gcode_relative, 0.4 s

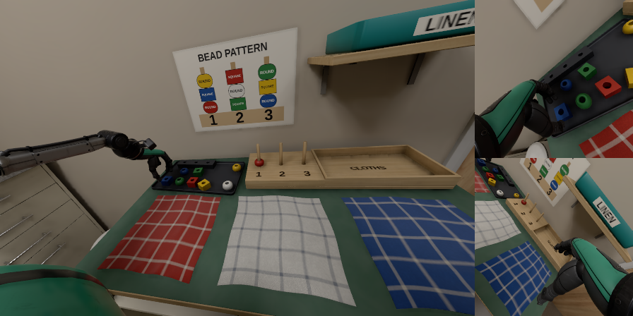R 515 -189 265, 9 0 -100, 74 67 7, 96, tips 15 -12 123, 21 106 124, 4 106 125, -13 107 122, -28 104 102. L 467 603 53, -1 0 -100, -95 -31 1, 46, tips 15 -16 124, 24 -77 125, 6 -77 125, -10 -40 66, -21 -39 59. Base. Head 32 17. Camera 200 49 380, 71 50 -50, 50 -85 -14

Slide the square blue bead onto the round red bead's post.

T2 G91 G1 X0.3 Y-0.5 Z-27.2 A0.0 B0.0 C0.0 S46.0
